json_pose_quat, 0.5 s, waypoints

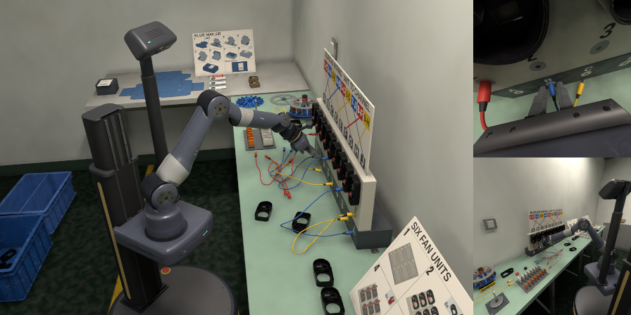R 402 596 51, 55 41 -73, 59 -80 0, 23. Base. Camera 1049 -874 956, -51 70 -49, 83 56 -6
{"arm": {"position": [0.402, 0.596, 0.051], "rotation": [0.115, -0.884, -0.290, -0.348], "gripper": 0.023}, "base": [0.000, 0.000, 0.000]}

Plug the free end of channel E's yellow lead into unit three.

{"arm": {"position": [0.385, 0.573, 0.098], "rotation": [0.101, -0.895, -0.255, -0.351]}}
